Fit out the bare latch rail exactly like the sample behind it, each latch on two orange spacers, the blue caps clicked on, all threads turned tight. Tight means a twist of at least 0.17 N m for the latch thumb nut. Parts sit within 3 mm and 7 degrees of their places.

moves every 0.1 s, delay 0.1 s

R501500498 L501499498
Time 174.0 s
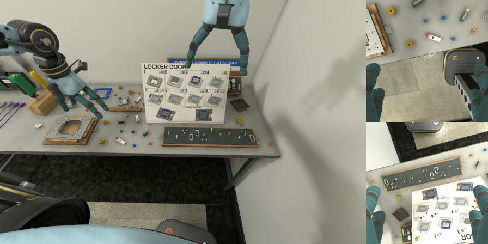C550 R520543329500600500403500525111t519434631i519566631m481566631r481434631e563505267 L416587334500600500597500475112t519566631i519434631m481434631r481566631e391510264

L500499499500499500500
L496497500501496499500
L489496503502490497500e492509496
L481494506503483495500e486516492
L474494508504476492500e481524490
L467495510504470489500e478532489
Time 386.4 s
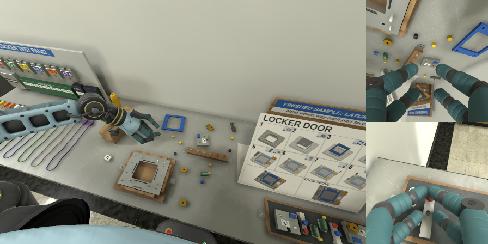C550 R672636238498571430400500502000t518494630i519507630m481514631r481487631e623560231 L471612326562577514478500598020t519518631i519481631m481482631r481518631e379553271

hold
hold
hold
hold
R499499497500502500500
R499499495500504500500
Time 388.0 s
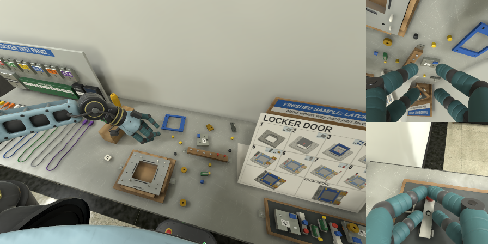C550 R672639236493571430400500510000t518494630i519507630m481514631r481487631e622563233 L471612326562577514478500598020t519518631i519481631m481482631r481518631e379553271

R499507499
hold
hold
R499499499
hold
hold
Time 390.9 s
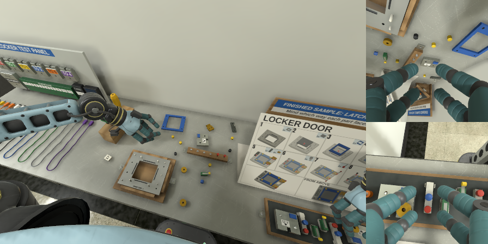C550 R620629253494586450401502516025t518479631i519521631m481521631r481479631e626553209 L471612326562577514478500598020t519518631i519481631m481482631r481518631e379553271

R416499524511504500500e502498524
R417499524511504500500e500497534
R417499524511504500500e498496542
R417500524510504500500
R417500524510503500500
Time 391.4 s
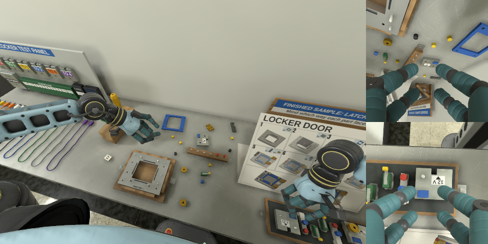C550 R586629265494593465402502521025t518479631i519521631m481521631r481479631e626552220 L471612326562577514478500598020t519518631i519481631m481482631r481518631e379553271

R416500524511503499500
R416500523511503499500
R416500523511503499500e467503572
R416500523511503499500e458504572
R416502524511504499500e449503570
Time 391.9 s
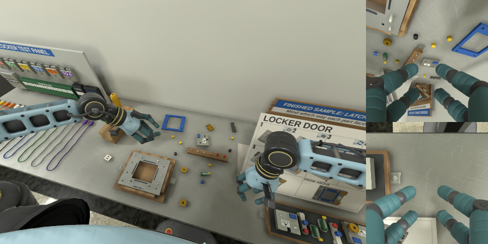C550 R552629276497598479403502524025t518479631i519521631m481521631r481479631e619553247 L471612326562577514478500598020t519518631i519481631m481482631r481518631e379553271

R417509524511504499500
R422518522510503499500
R438526516509502500500
R457529510508502500500
R477523504
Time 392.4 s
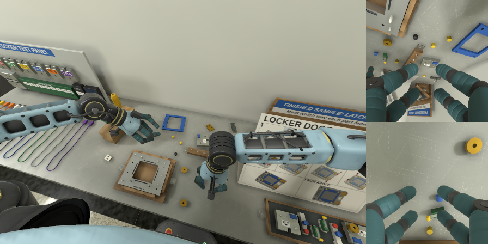C550 R522635286500600493404502529025t518479631i519521631m481521631r481479631e596557272 L471612326562577514478500598020t519518631i519481631m481482631r481518631e380553270

hold
hold
hold
hold
hold
R500507498
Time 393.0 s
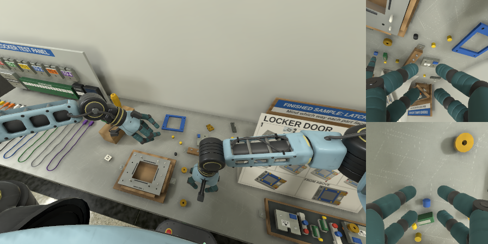C550 R518640287499600496404500530025t518479631i519521631m481521631r481479631e590561275 L471612326562577514478500598020t519518631i519481631m481482631r481518631e379553270

R501515497
R501520497
R501520498
R500516499501500501500
R500511499
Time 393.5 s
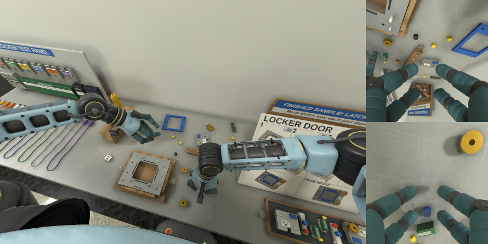C550 R518645286499600496405500530025t518479631i519521631m481521631r481479631e589564275 L471612326562577514478500598020t519518631i519481631m481482631r481518631e379553270

hold
hold
R501501499
R501500499
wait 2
Rt500505500i500495500m500495500r500504500
hold
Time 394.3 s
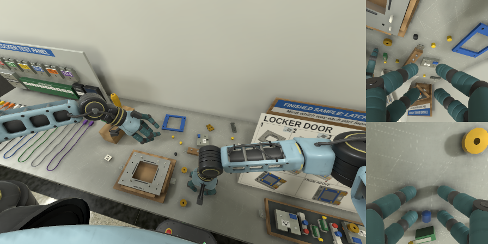C550 R518648286498600497404499530025t518479631i519521631m481521631r481479631e589566275 L471612326562577514478500598020t519518631i519481631m481482631r481518631e379553270

Rt500505500i500495500r500504500
Rt500505500i500495500m500495500r500504500
Rt500505500i500495500r500504500
Rt500505500i500495500m500495500r500504500
Rt500505500i500495500m500495500r500504500
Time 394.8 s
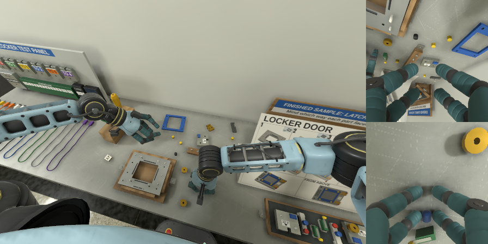C550 R518648286498600497404499530009t518488631i519513631m481514631r481485631e589566275 L471612326562577514478500598020t519518631i519481631m481482631r481518631e379553270

Rt500505500i500495500m500495500r500504500
Rt500505500i500495500m500501500r500499500
Rt500504500i500495500
R501497499t500501499i500498499m500496499r500504499
R501491499t500504497i500493496m500490497r500509497e500492502
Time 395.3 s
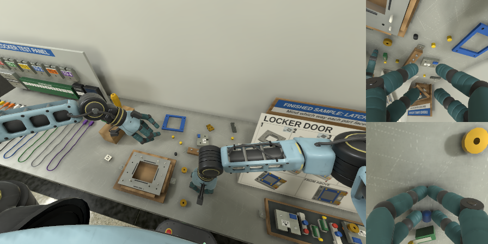C550 R518648286498600497404499530000t518494632i519507632m481513631r481486631e589566275 L471612326562577514478500598020t519518631i519481631m481482631r481518631e379553270

R501486499497507501500t500502498i500496497m500493498r500506498
R501485499490518504500i500497498
R502486499485529508500
R504487498481536511500
R506489498481540514500
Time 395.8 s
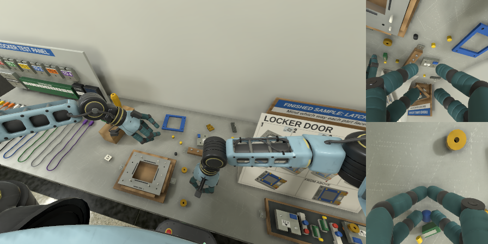C550 R518643286491599487413499550000t518494630i519507630m481512631r481487631e592564274 L471612326562577514478500598020t519518631i519481631m481482631r481518631e380553270

R507490496481541517500
R508492495484542519500e539510463
R509493493486542521500
R510495492489542523500
R511496491492542524500
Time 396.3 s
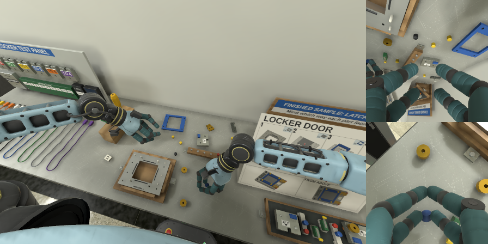C550 R520639284455587479457499591000t518494630i519507630m481512631r481487631e606569261 L471612326562577514478500598020t519518631i519481631m481482631r481518631e379553270

R511498490495542525500
R511499490498542525500
R510501489501541525500
R510502489504542525500
R508503490506537521500
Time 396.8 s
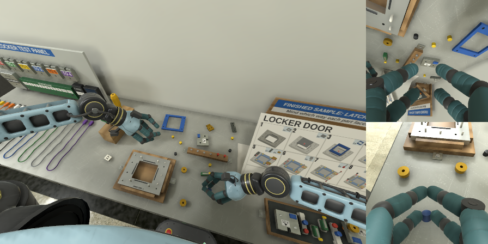C550 R523638282424564514518499598000t518494630i519507630m481512631r481487631e620572234 L471612326562577514478500598020t519518631i519481631m481482631r481518631e379553271

R506502492506529517500
R502501493506521513500e496517459
R501501495506517510500
R502502495506516508500
R503503494506517508500
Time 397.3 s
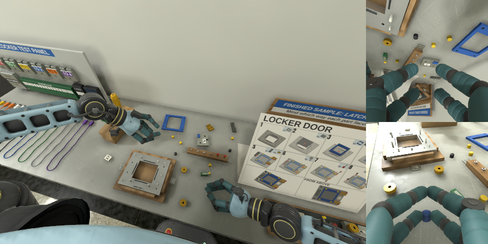C550 R525639280424544548553500585000t518494630i519507630m481512631r481487631e621577215 L471612326562577514478500598020t519518631i519481631m481482631r481518631e379553271

R503504494507520509500e470530437
R504506494509523510500e461531434
R505508494510525509500e454528436
R505509494510525508500e453524446
R503508495510524507500e455520458
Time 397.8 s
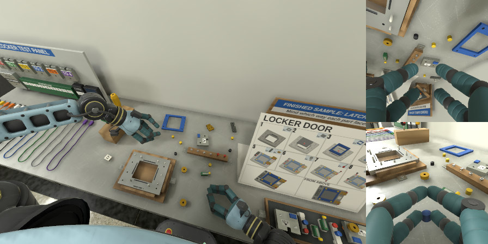C550 R526640279437527573575500566000t518494630i519507630m481512631r481487631e609589191 L471612326562577514478500598020t519518631i519481631m481482631r481518631e379553271

R501506497507518505500
hold
hold
hold
hold
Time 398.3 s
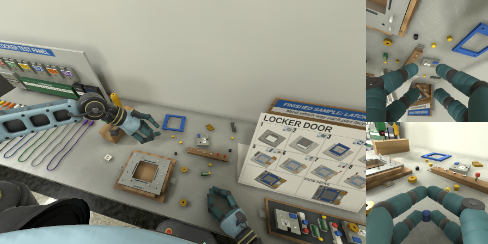C550 R527641278451518585587500550000t518494630i519507630m481512631r481487631e597594180 L471612326562577514478500598020t519518631i519481631m481482631r481518631e380553271

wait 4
R499499500
hold
hold
R500500499
hold
hold
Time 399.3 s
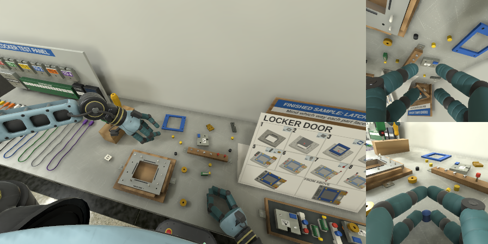C550 R527641278451518585587500550000t518494630i519507630m481512631r481487631e596594180 L471612326562577514478500598020t519518631i519481631m481482631r481518631e379553271

R500501499
R501503499501500501500
R501505499
R501507499
R500507499
R500507499
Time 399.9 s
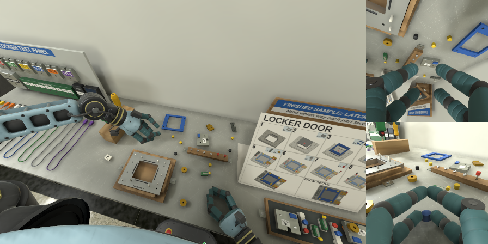C550 R527643278451517585587500550000t518494630i519507630m481512631r481487631e597595181 L471612326562577514478500598020t519518631i519481631m481482631r481518631e379553271

R501507499
hold
hold
R500501499
hold
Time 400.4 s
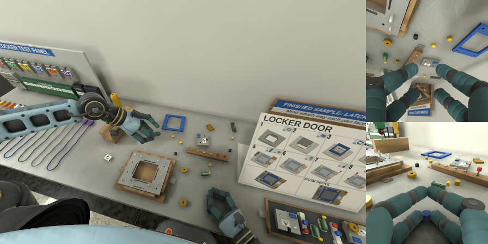C550 R527645278451517585587500550000t518494630i519507630m481512631r481487631e597596182 L471612326562577514478500598020t519518631i519481631m481482631r481518631e379553271

hold
hold
Ri500498499m500495498
Rt500495500i500503500m500500499r500500499
Rt500488501i500511501m500507500r500494500
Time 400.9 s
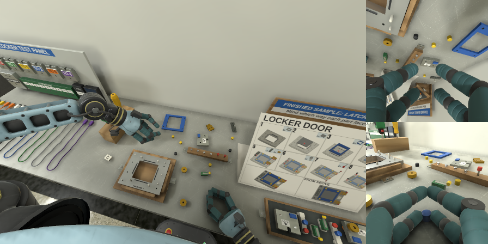C550 R527645278451517585587500550000t518494630i519507630m481512631r481487631e597596183 L471612326562577514478500598020t519518631i519481631m481482631r481518631e379553271

Rt500485501i500514501m500510500r500492500
Rm500509500r500492500
Rr500495500
Ri500503500m500502500r500498500
hold
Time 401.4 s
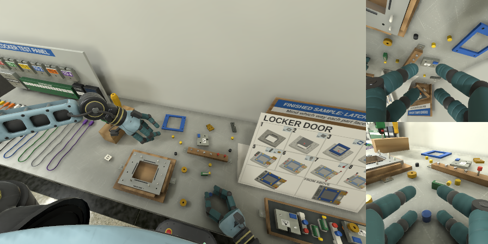C550 R527645278451517585587500550026t518478631i519521631m481522631r481478631e597596182 L471612326562577514478500598020t519518631i519481631m481482631r481518631e379553271

hold
R500499500
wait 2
R501499498
R503499495
R505498492
R506498489
R506498489
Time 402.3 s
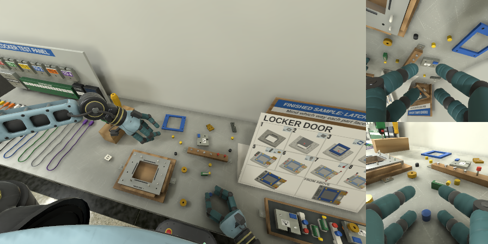C550 R528645277451517585587500550027t518478631i519522631m481522631r481478631e598595182 L471612326562577514478500598020t519518631i519481631m481482631r481518631e379553271

hold
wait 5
R501500499
hold
hold
hold
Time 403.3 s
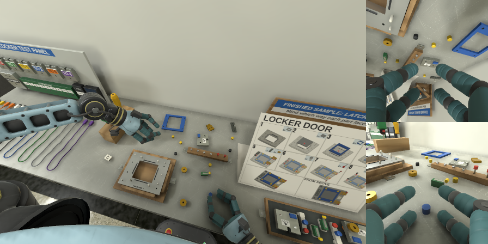C550 R529644275451517585587500550027t518478631i519522631m481522631r481478631e599592181 L471612326562577514478500598020t519518631i519481631m481482631r481518631e379553271

R501494499499499499500t500497500i500503500m500503500r500497500
R501489499497496498500
R501487501491486493500
R500487502486475489500
R500489503483469485500
R502491503483469483500
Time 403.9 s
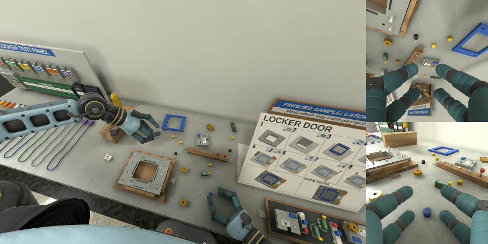C550 R529641275441527576579499561033t518475631i519525631m481524631r481475631e606588185 L471612326562577514478500598020t519518631i519481631m481482631r481518631e380553271

R504493503484469480500e537468562
R505493504485467477500e524479552
R501491503487464475500e509497546
R498489503489462474500
R498490505492462472500
